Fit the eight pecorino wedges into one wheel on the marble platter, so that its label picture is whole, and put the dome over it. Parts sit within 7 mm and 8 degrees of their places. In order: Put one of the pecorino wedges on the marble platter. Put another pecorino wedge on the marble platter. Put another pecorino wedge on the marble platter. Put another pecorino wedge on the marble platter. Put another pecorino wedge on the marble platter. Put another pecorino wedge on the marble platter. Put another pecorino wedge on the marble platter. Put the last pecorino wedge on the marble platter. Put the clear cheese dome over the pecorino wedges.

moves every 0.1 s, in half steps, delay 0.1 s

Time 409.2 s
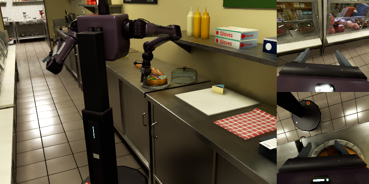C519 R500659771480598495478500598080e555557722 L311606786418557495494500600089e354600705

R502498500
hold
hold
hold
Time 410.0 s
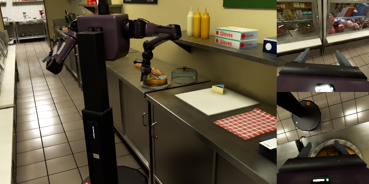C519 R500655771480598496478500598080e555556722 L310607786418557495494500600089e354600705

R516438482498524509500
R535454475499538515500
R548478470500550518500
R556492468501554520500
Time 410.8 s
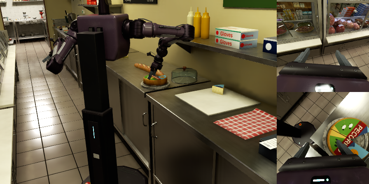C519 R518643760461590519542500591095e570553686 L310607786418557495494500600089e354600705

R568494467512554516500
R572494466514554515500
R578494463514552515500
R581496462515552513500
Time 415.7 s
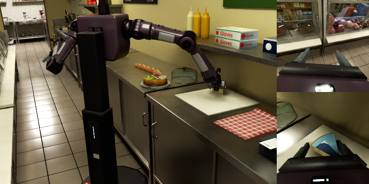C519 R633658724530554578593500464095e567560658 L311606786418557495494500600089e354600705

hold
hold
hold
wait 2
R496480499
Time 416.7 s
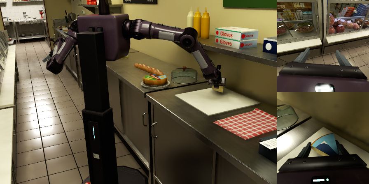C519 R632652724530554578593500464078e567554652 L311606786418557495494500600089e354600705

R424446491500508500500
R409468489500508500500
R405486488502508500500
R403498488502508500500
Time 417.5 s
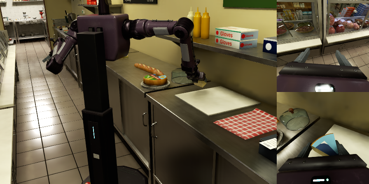C519 R597641719541555573587499451078e555539630 L311606786418557495494500600089e354600705

R417510487500508500500e513504520
R432508492500506502500e514510523
R449506494500504502500e513508520
R470502497
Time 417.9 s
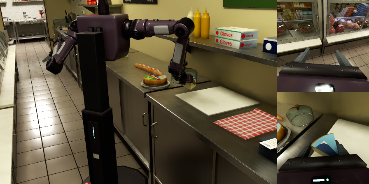C519 R577643717545555570584500446078e558540634 L310606786418557495494500600089e354600705

R487500497
hold
hold
hold
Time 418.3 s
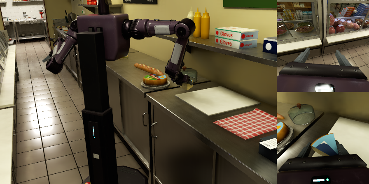C519 R575644716546555570584500445078e559540635 L311606786418557495494500600089e354600705

R498518500501502498500
R498540500
R500550500501502498500
R502550500
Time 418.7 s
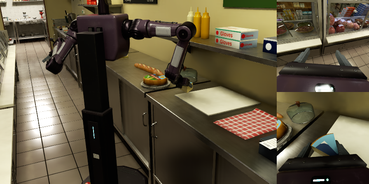C519 R575651717547554570583500444078e563548642 L310606786418557495494500600089e354600705

R498540499
R498526499500502498500
R498512499
hold
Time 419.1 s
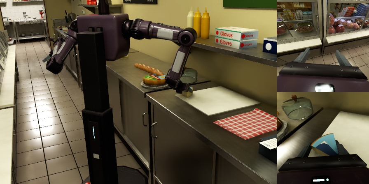C519 R575658717548553570583499444078e564553647 L311606786418557495494500600089e354600705

R497498497500500500500
hold
R500500498500500500513
hold
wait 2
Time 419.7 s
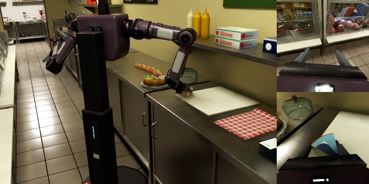C519 R575658717548554569582499443078e565554647 L310606786418557495494500600089e354600705

hold
R498498499
R498498499
hold
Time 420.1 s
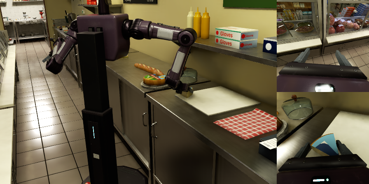C519 R575658717548553569582499443091e565554647 L310606786418557495494500600089e354600705

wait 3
R500500498
hold
R500500498
hold
hold
R494480493500500500514
R491458488
R490446482497496503500
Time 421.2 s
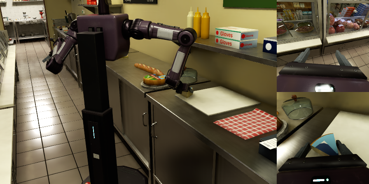C519 R574656716548554569582499443091e564550644 L311606786418557495494500600089e354600705

R488446482491492506500
R488464493480484513500e468418450
R492486502467476518500e468422460
R497498503460472520500e471444472
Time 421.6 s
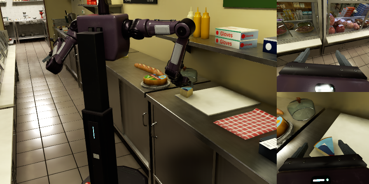C519 R572647714541561568586499449105e559538635 L310606786418557495494500600089e354600705

R501500506458472520500
R503504505455472519500
R506504507454472515500
R509504510458474512500
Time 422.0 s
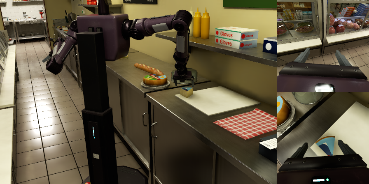C519 R572647715517585550595499469105e555530631 L310606786418557495494500600089e354600705

R511502512461476509500
R515502519470482505500
R516502523478488503500
R508502517488492501500
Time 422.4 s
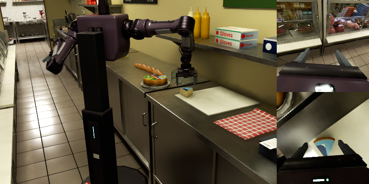C519 R575648718504596526599500486105e561539639 L311606786418557495494500600089e354600705

hold
R498498499498500500500
hold
hold
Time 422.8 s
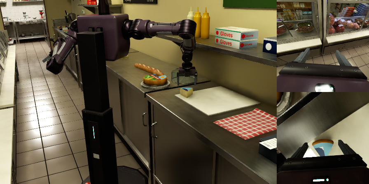C519 R576648720502598520599500490105e563542642 L311606786418557495494500600089e354600705

R500500500
hold
hold
R498518499
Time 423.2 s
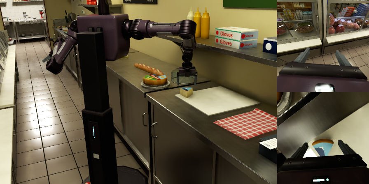C519 R576648720502598520599500490105e563543642 L311606786418557495494500600089e354600705

R498536499
R498544499
R498544500
R498536499
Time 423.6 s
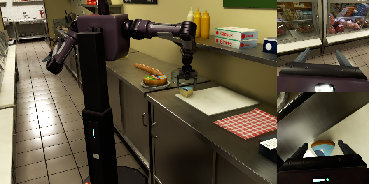C519 R576655720502598520599500490105e564545645 L310606786418557495494500600089e354600705

R500526498
R500514498
R498502499
hold
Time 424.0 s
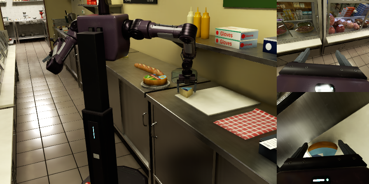C519 R576661720502598520599500490105e565548647 L311606786418557495494500600089e354600705

hold
hold
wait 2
R498498500
hold
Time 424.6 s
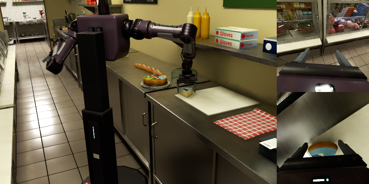C519 R576661720502598520599500490105e565548647 L311606786418557495494500600089e354600705

hold
hold
R500498498502500500476
hold
hold
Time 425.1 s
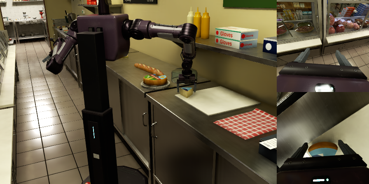C519 R576661720502598521599500490105e565548647 L311606786418557495494500600089e354600705

hold
hold
hold
hold
